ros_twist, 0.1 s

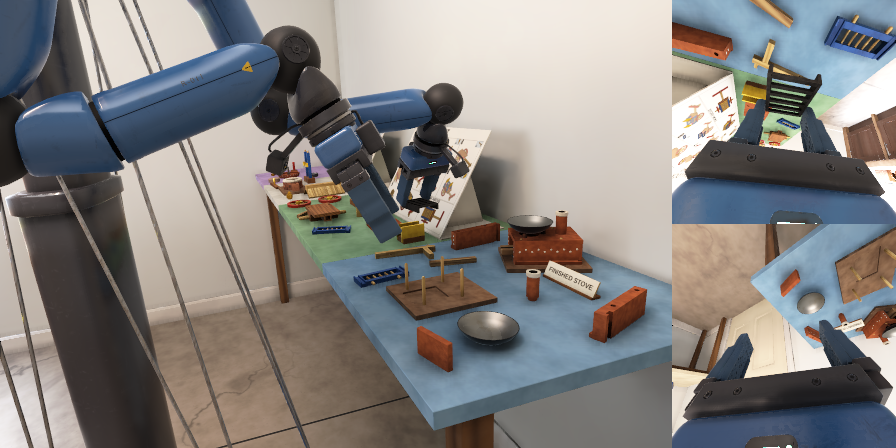R 350 -170 226, 45 -8 -89, 17 99 0, 94. L 477 233 155, -17 47 -87, -94 -34 0, 50. Base. Camera 266 -709 376, 4 96 -27, 99 -6 -9

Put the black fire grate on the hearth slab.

right_twist: {linear: {x: 0.000, y: 0.000, z: 0.000}, angular: {x: 0.00, y: 0.00, z: 0.00}}
right_gripper: {position: 0.094}
left_twist: {linear: {x: 0.000, y: 0.000, z: 0.000}, angular: {x: 0.00, y: 0.00, z: 0.00}}
left_gripper: {position: 0.045}
cmd_vel: {linear: {x: 0.149, y: -0.025}, angular: {z: 0.06}}
